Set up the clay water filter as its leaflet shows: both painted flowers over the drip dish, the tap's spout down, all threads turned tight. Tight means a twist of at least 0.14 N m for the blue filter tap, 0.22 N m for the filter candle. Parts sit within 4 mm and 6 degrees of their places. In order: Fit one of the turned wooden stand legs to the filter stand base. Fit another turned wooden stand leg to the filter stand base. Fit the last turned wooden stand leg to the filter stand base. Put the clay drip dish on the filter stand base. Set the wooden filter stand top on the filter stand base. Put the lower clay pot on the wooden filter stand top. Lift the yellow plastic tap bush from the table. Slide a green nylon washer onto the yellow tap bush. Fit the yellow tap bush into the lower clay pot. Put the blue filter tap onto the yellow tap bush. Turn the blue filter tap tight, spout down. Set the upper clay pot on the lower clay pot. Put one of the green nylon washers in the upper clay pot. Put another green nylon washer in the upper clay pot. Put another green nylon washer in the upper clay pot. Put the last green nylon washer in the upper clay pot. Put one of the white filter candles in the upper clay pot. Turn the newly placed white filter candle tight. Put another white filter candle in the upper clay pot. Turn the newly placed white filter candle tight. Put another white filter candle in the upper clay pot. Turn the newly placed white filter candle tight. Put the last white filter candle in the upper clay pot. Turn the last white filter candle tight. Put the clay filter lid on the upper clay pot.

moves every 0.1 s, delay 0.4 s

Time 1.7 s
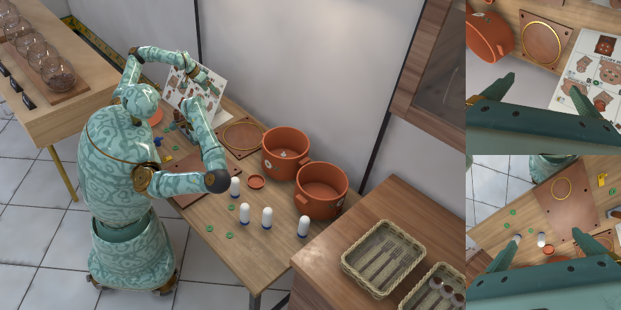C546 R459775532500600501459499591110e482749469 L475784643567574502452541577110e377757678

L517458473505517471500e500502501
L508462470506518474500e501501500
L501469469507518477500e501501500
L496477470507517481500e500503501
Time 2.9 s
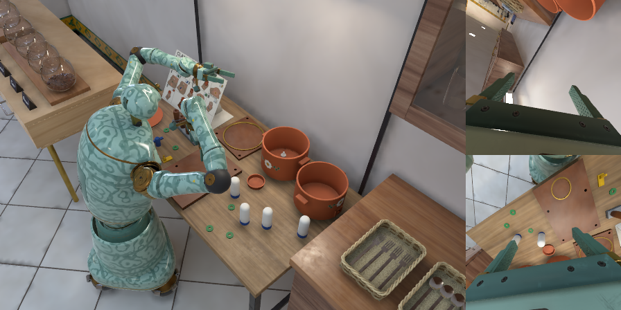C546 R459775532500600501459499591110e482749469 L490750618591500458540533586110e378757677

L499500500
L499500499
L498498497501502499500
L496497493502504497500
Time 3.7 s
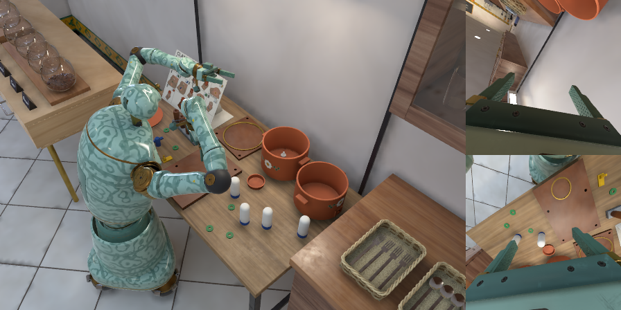C546 R459775532500600501459499591110e482749469 L490749616589498455544530585110e379757678

L479503475508516491500e500505502
L475508473511518491500e500505502
L471514472513520493500e501506502
L468522473516521494500e500505502
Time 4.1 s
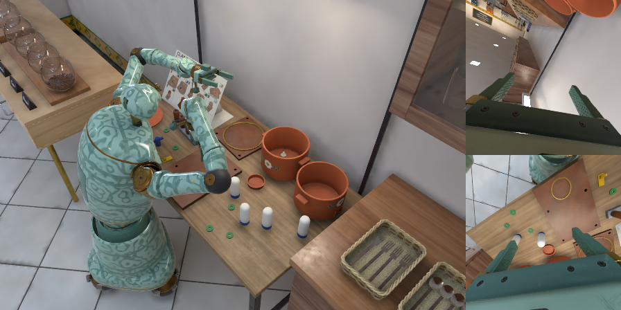C546 R459775532500600501459499591110e482749469 L485748608580494441559519578110e379758678

L465531477518522495500e501507502
L463538481521522497500e501506502
L463545488524522500500e502506502
Re500500501 L465552496526520502500e502506501
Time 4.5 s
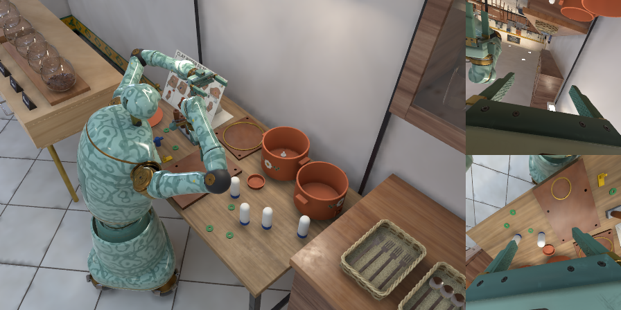C546 R459775532500600501459499591110e482748469 L473754597561499421579498561110e379761679

Re500500499 L467557505528518504500e501506501
L469558514530515505500e500506501
R499500499 L473559523531512507500e500505501
L478557532532508508500e500505501
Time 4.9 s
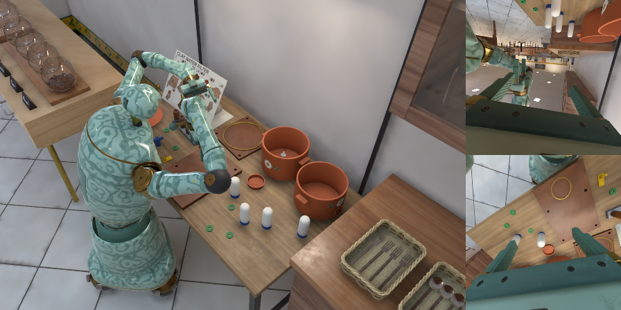C546 R459775532500600501459499591110e482749469 L459773592534527410594482530110e379764679

L482551538532505508500e501506501
L485545542531502508500e501505501
L488538544530499508500e501504501
L490531545528497507500e502504500
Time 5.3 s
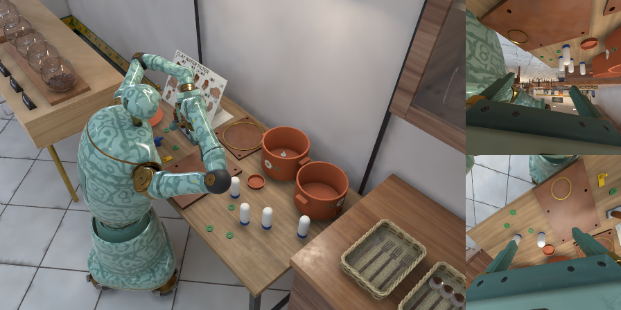C546 R459775532500600501459499591110e482749468 L447797600515565426599484506110e378767680

L492524544526495506500e502505500
L494518541524493505500e502503500
L495513536521492504500e502503500
L496509531518492503500e501501500
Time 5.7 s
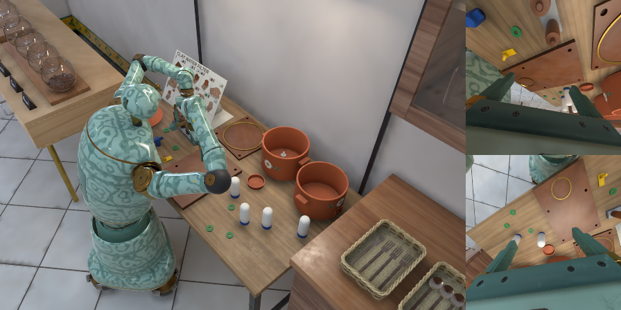C546 R459775532500600501459499591110e482749468 L442814618506591459600494501110e378769681

L496506525515493503500e502501500
L497504520512494502500e502502500
L498502514508495501500e501502500
L498501509505497500500
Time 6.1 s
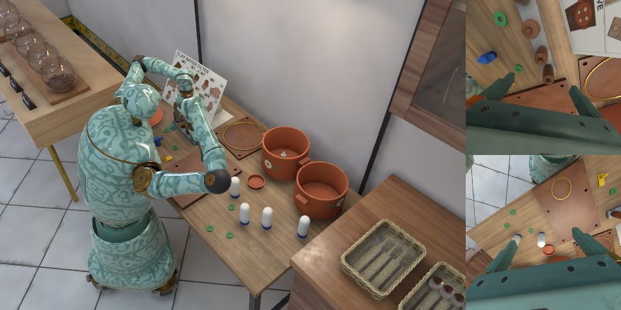C546 R459775532500600501459499591110e482749468 L439820634502599487599499511110e378771681

L499500504503499500500
hold
hold
hold
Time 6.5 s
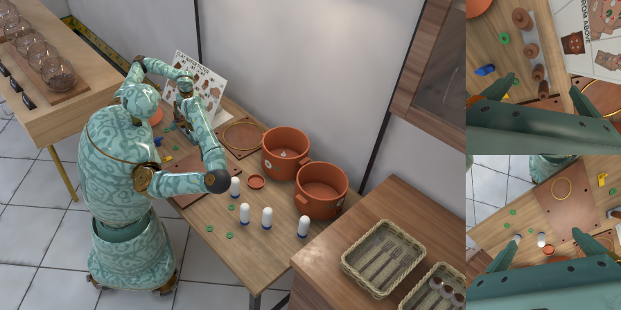C546 R459775532500600501459499591110e482749468 L438822641501600499598500518110e378772681

R506507509500505500460
R513516519500510500460
R519524529500515500460
R523528535500518500482
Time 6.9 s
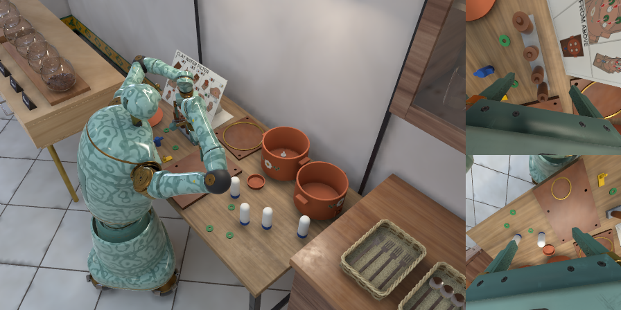C546 R459775532500600501459499591110e482749468 L438822641500600501598500518110e378772681

R525530538500520500500
R527532539501521499500
R527532540501521499500
R526532539501521499500
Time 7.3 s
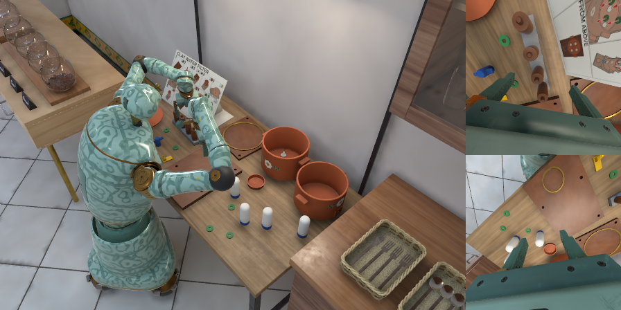C546 R467784543500600500478500598056e487753477 L438822641500600501598500518110e378771681

R526532540500521499500
R527532540501521499500
R527532540501521499500e503523534
R527532539501521499500e501524535
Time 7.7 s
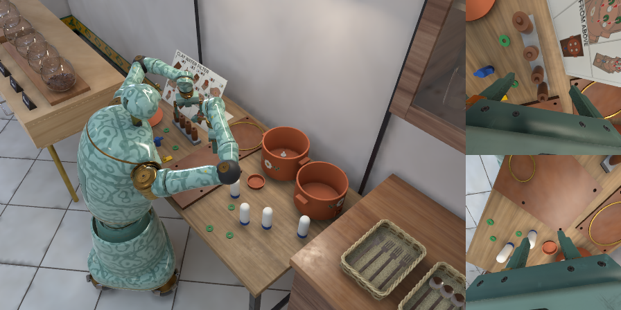C546 R478798560499600500509500600056e491760491 L438822641500600501598500518110e378771681

R525530537501520499500e499522534
R522527533501517499500
R518522527501514499500
R514516521501511499500
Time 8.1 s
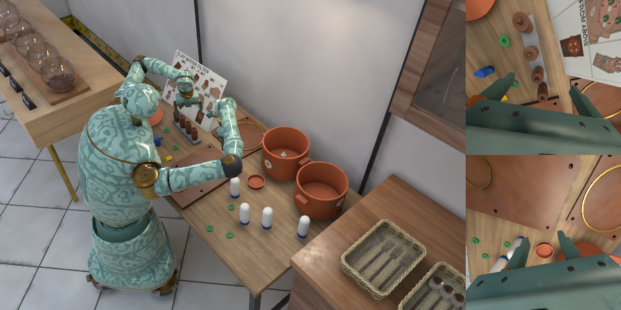C546 R489811577499600500539501592056e492769506 L438822641500600501598500518110e378771681

R508509512501507499500
hold
hold
hold
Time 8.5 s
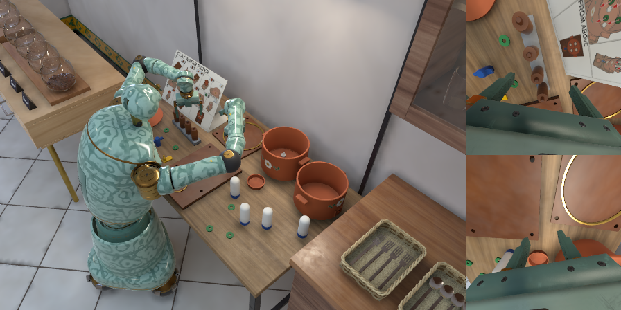C546 R497821589499600500558501582056e490775517 L438822641500600501598499518110e378772681

hold
hold
hold
R499498500
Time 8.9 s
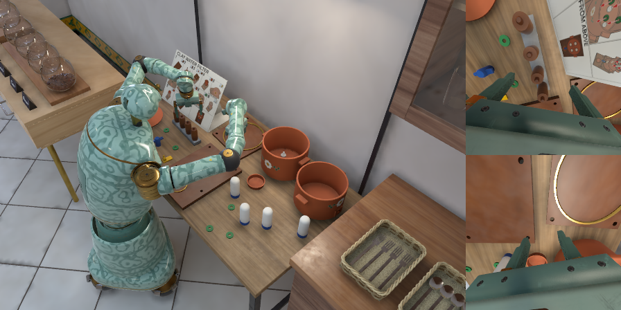C546 R498822590500600501560500580056e490776518 L438822641500600501598500518110e378772681

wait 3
B499499504
B495497514
B490495529
B485492544
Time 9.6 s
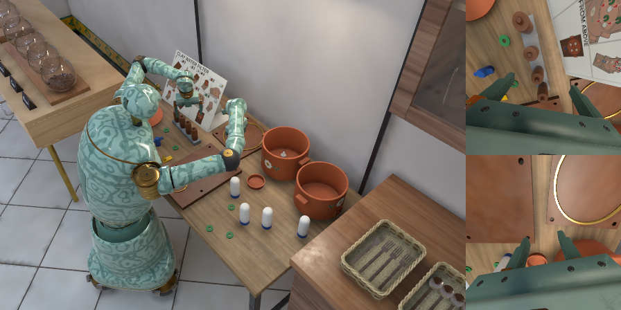C546 R498822590500600501560500580056e490776518 L438822641500600501598500518110e378772681

B481489556
B478487565
B476485572
B476485573
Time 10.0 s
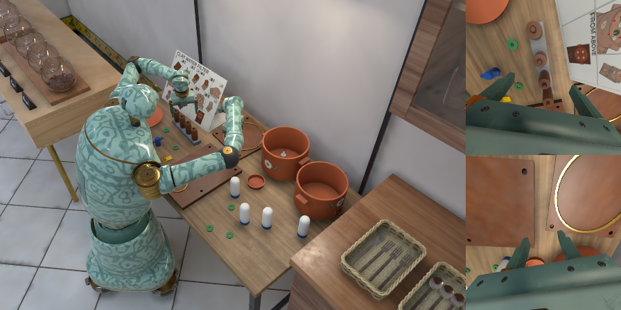C546 R490822598499600501553500585056e488776525 L427822643500600501597500526110e364772679

B476485573
B478487567
B481489558
B484491546
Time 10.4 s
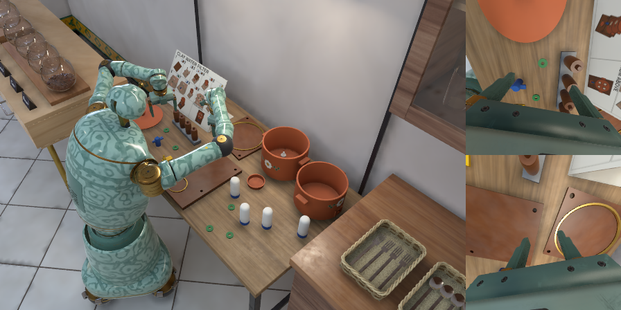C546 R468822614499600501535500594056e481776542 L397822646500600501589500545110e329772668

B489494532
B495497516
hold
hold
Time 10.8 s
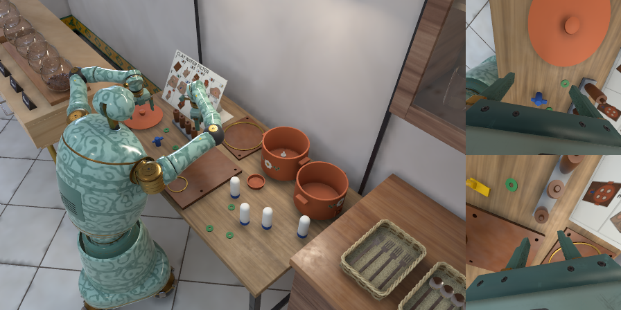C546 R447822624500600500518500598056e473776556 L372822643500600501580499560110e300772653

hold
hold
hold
R498500499 L514500505500505500460
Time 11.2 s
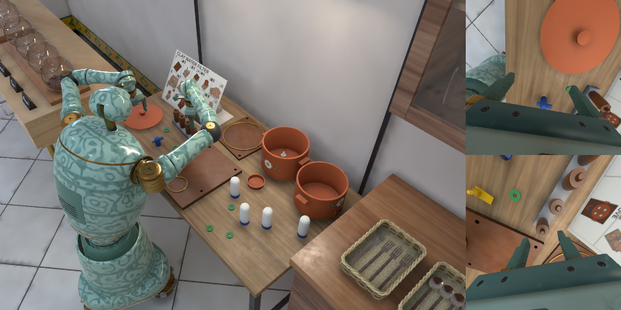C546 R444822625499600500516500599056e471776558 L368822642500600501579500562110e296772650

R496499498 L530500511500510500460
L545501516500514500460
L554500519500517500485
L558500520501518499500
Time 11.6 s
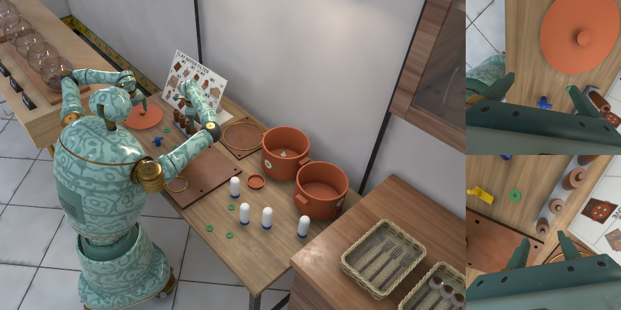C546 R444822625499600501516500599056e471776558 L370822643500600501580499560101e298771651

L559501521501519499500
L557501521501518499500
L553501519501517499500
L543500515501514499500
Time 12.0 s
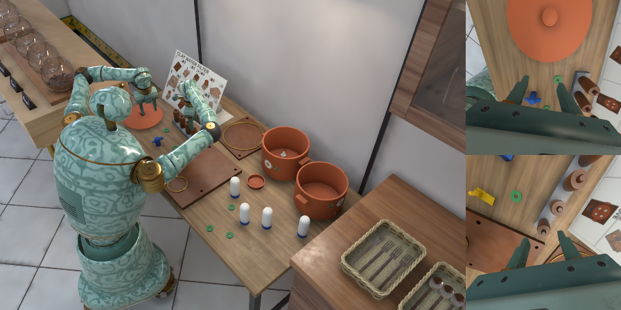C546 R443822625499600501516500599056e471776558 L391822651500600500592500540056e319769654

L533499512501511499500
L519499507
hold
hold
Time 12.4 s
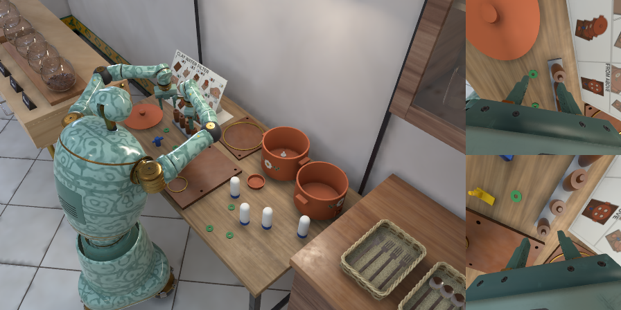C546 R443822625499600501516500599056e471776558 L413823659499600500599501516056e341768651

hold
hold
hold
hold
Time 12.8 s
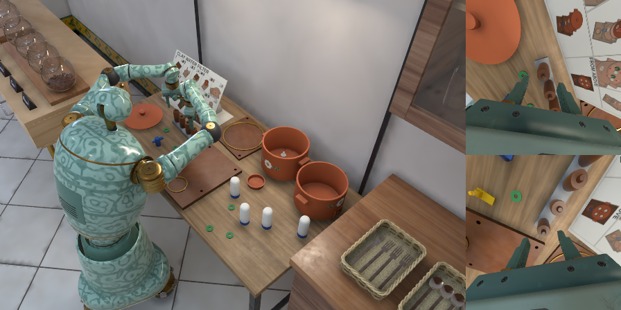C546 R443822625499600501516500599056e471776558 L417823661500600501599500511056e346768650

L499498499
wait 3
R499510500 L500510500
R499520500 L500520501
R499525500 L499526501499500500500
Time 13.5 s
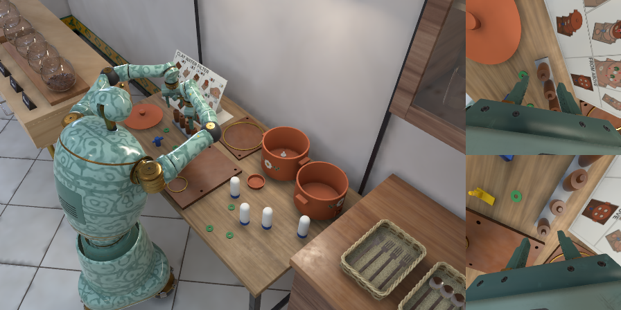C546 R443822625499600501516500599056e471776558 L417823661500600501599500512056e346768650

R499523499 L499524500
R499522499 L499522499
R500520499 L500520499
R500512500 L500512500
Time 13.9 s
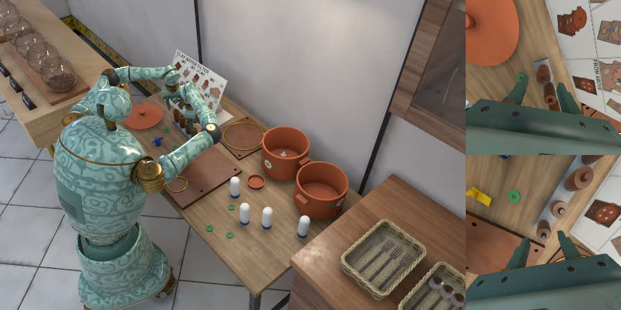C546 R443829625499600500516500599056e471780558 L417830662500600501599500512056e346772651

hold
hold
R500499499
R500500500500500500465 L500500500500500500465
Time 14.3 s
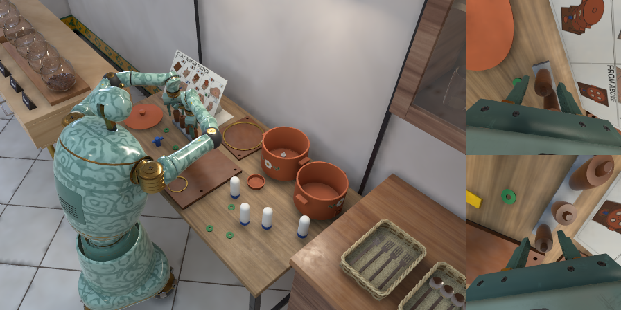C546 R443837625499600500516500599056e471785557 L417839662500600500599500512056e346777651

hold
hold
hold
hold
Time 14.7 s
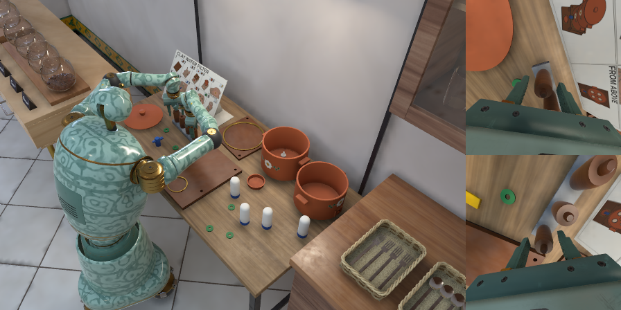C546 R443837625499600500516500599054e471785557 L417838662500600500599500512047e346777651

hold
R500485499 L499484499
R503471497500502500500 L499468498500501500500
R515466488500509501500 L497455493500505500500
R530472479499518502500 L494452485500509500500
R540479472499523503500e526496467 L488460471500516500500
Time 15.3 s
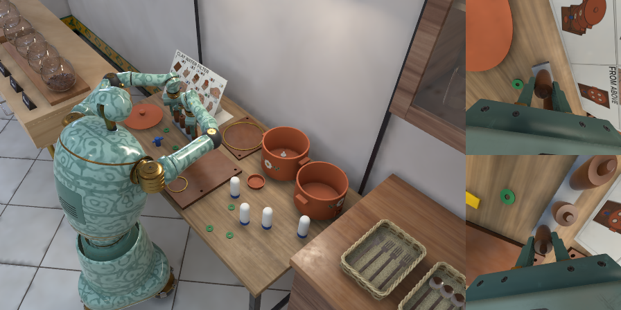C546 R443837625499600500516500599032e471784558 L417838662500600500599500512032e346776651

R543484467499525503500e526501464 L481474457500522500500
R543488464499526502500 L477490449500525501500
R543491462499527501500 L476499446499526501500
R541494460499527500500 L478504445499526501500
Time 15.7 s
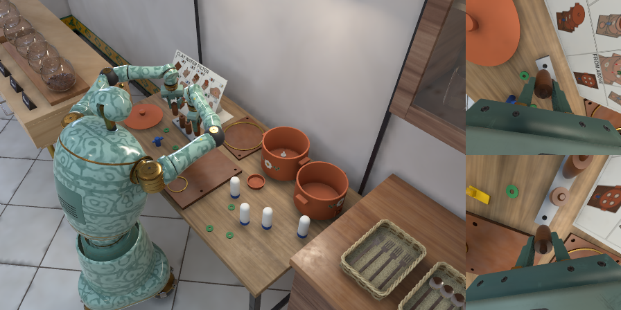C546 R452824619497600500533501594032e479778549 L416820657501600501600499502032e342765650

R540495457498527500500 L480506444499527500500
R538496455498527499500 L488506442499528500500
R536497454499527499500 L498506442499528501500
R534500453499526498500 L511507442499528501500
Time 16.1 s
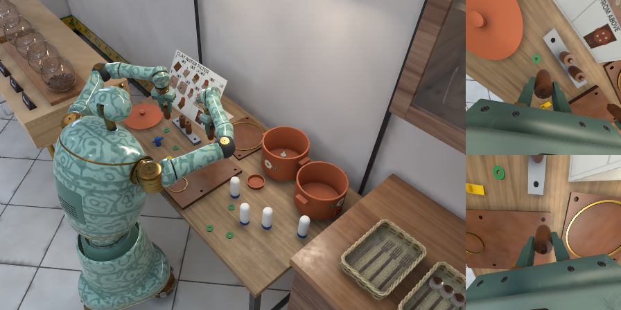C546 R471820605495600502566502575032e489778531 L407816636501600501594499466032e336763651

R530503455498525498500 L521506444499528500500
R523507462498521498500 L527506446499527500500
R516510470499516498500 L529506448499526499500
R508507483499508498500 L529505452499524499500
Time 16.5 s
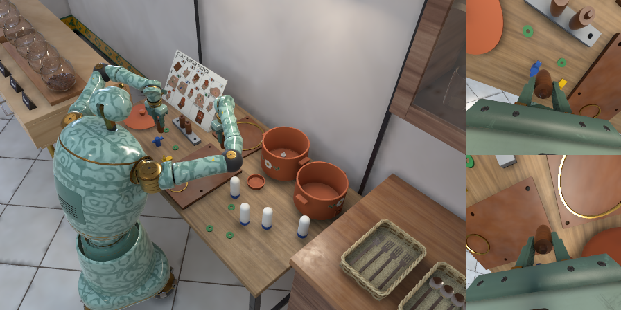C546 R487818586496600502590502544032e494779511 L405819613501600501574500432032e345763649

R502502494500503499500 L527504457500522499500
L522504465500518499500
R499499500500500500500 L517503472499514499500
L510502483499508499500
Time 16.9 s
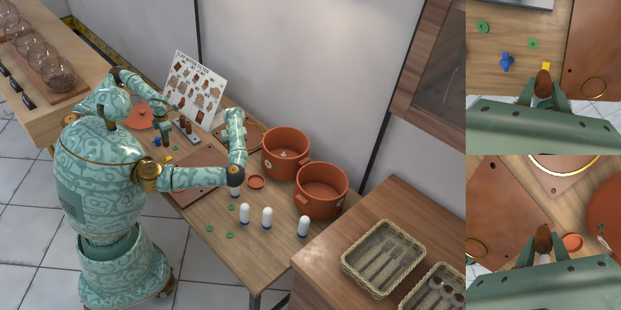C546 R496822572499600501598500518032e495781499 L416821591501600500542500409032e366763639

hold
L500500499500501500500
hold
hold
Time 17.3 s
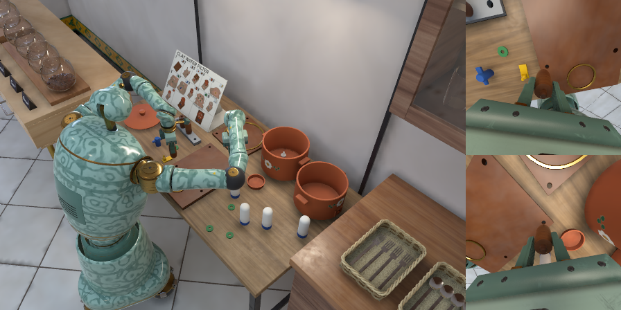C546 R496822571500600501599500517032e495781499 L425823577501600500520499402032e376763630

R500509500e500509500 L499509500
R500520500 L499520501
R500526500 L500525501
R500523500 L500524500
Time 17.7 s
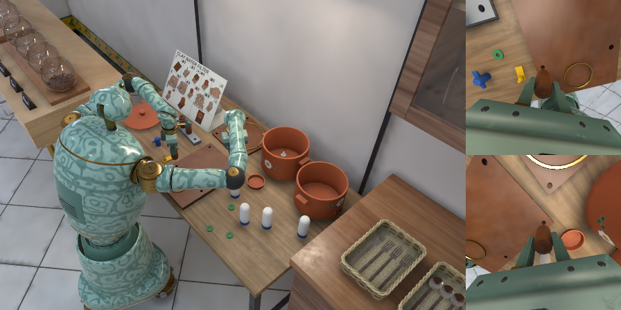C546 R496822571500600501599500517032e495781499 L426823577501600499518499402032e376763630

R500519500 L499520500
R500516500 L499516500
R500512500 L500512500
R499509500 L500509500
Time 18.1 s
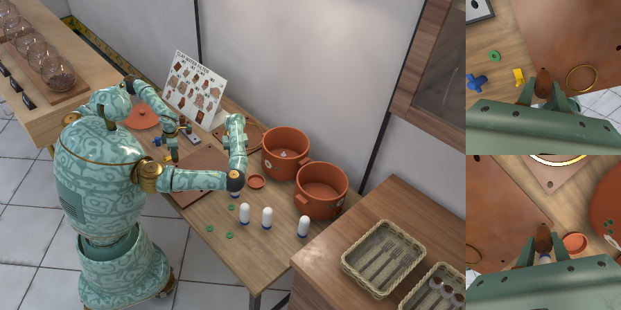C546 R497830572500600501599500517032e495787499 L426831577501600499518499402032e377768631

L499505500
hold
hold
R500502499500500500522 L499502500500500501522
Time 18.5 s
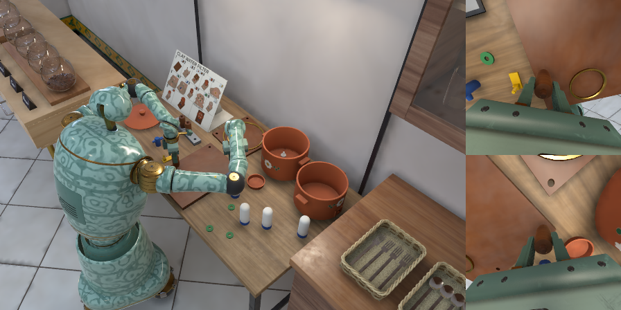C546 R497837572500600501599500517032e494789499 L426838577501600500518499402032e378772631

hold
R500500500
R499498500
hold
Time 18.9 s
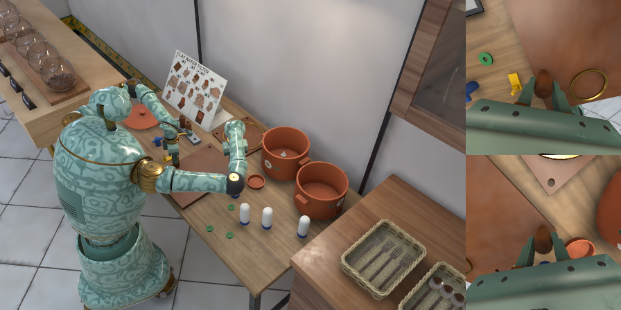C546 R497837572500600501599500517035e494789499 L426838577501600500518499402032e378772631

hold
hold
R500488499 L500484499
R500476499 L500469500500499500500
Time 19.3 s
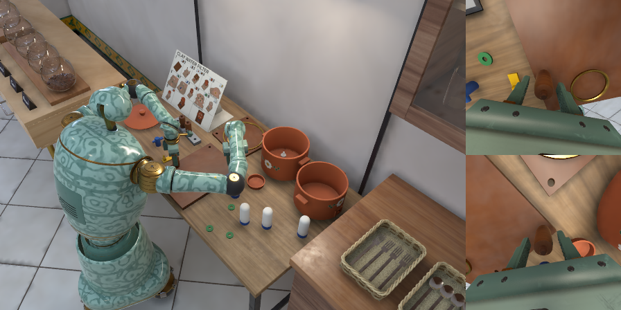C546 R497838572500600501599500517054e494790499 L425839577500600500518500402054e378772631

R499471500 L501459507500495499500
R499475500 L502460516500489500500
R499485500 L506474534500478500500
L510490551500469500500
L511500560500465500500
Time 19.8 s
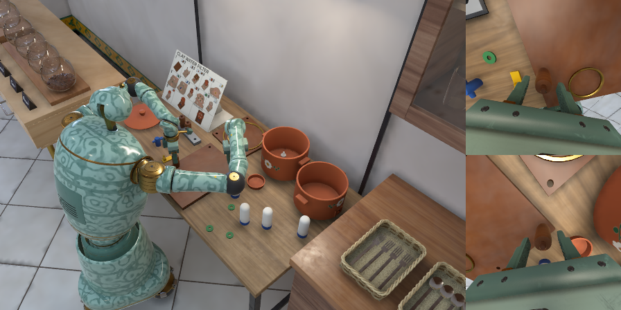C546 R497831572500600501599500517054e495786499 L426830577500600499519499402054e376766631

L511502560500465500500
L511501560501464500500
R500499500 L510501560501465500500
L510501557501467500500
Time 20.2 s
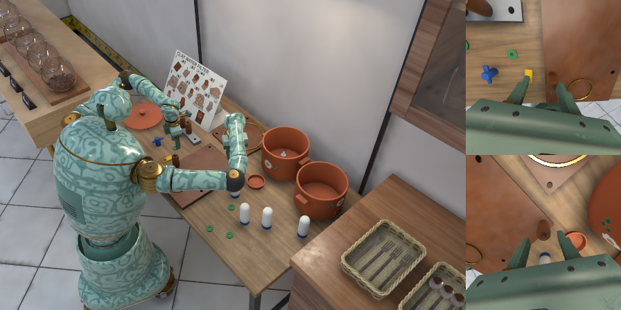C546 R497826572500600501599500517054e495784499 L428822594501600499552499414054e368763637

L510502552501469499500
L508501543501474499500
L506501534501480500500
L503500519501489500500
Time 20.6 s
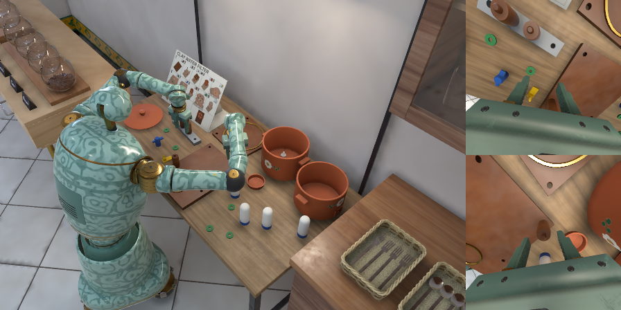C546 R497826572500600501599500517054e495784499 L432822620501600499587499452054e363765641

hold
hold
hold
L500510499
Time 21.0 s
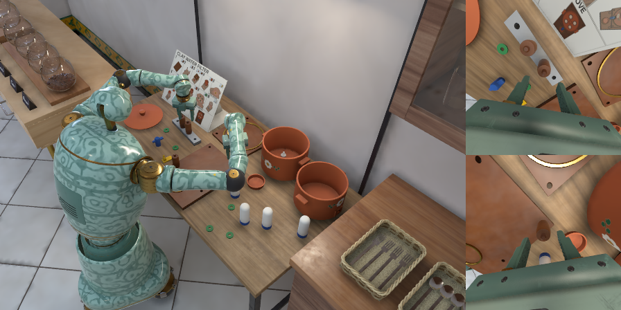C546 R497826572500600501599500517054e495784499 L435823637501600500599499484054e363767642

L500520499
L500525500
L500524500
L499523500
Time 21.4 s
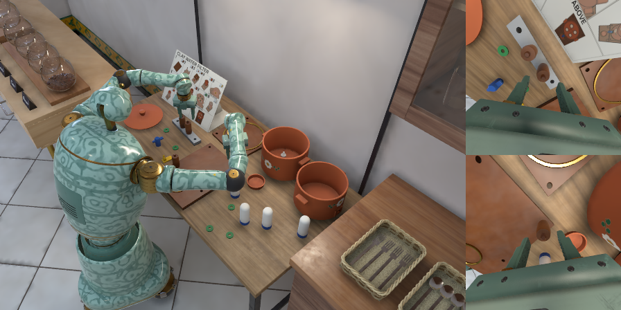C546 R497826572500600501599500517054e495784499 L435823637501600501599499485054e363768642

L499520499
L499511499
hold
L500499500
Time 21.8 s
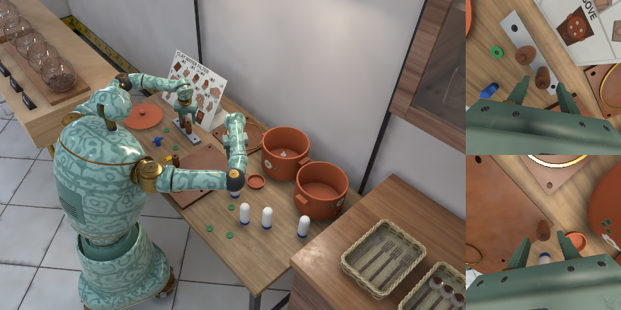C546 R497826572500600501599500517054e495784499 L435834637501600501599499485054e363774643

hold
hold
L499500500500500500467
hold
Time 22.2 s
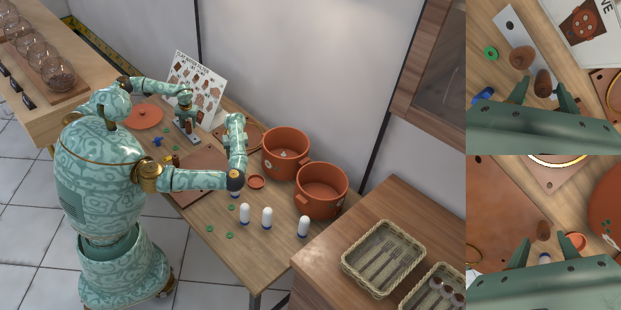C546 R497826572500600501599500517054e495784499 L435838637501600501599499485054e363776643

hold
hold
hold
hold
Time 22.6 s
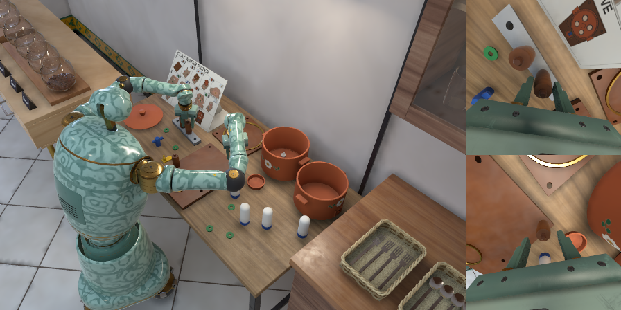C546 R497826572500600501599500517054e495784499 L435838637501600500599499485032e363776643

R500489499 L500487499
R500479499 L500473499500499500500
R499474499 L499460499
R499478500 L499455501500497500500
R499487500 L502456510500493500500
L505462520500488500500
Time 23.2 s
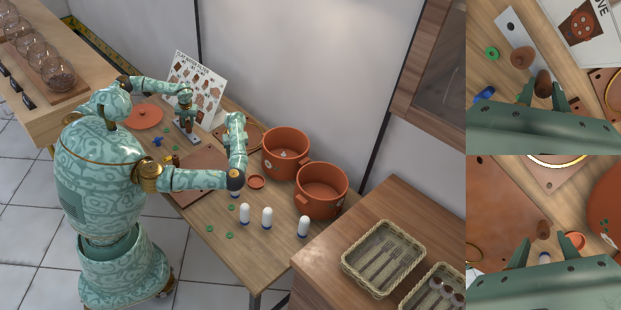C546 R497822572500600501599500517054e495782499 L435833637501600501599499486032e363773643

L507477530500485500500
L508491536500483500500
L507499534500485500500
L506500527500488500500
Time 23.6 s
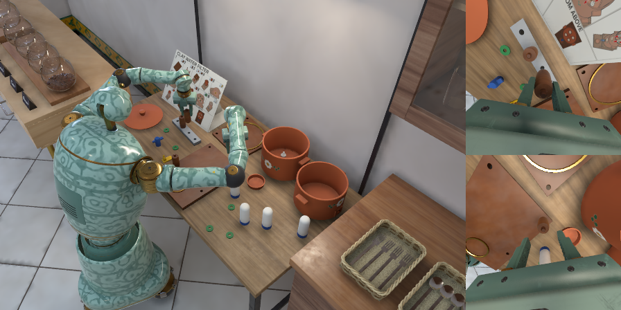C546 R497816572500600501599500517054e495779500 L436816642501600500600499495032e363763640

L503500514501493500500
L501500505
hold
hold
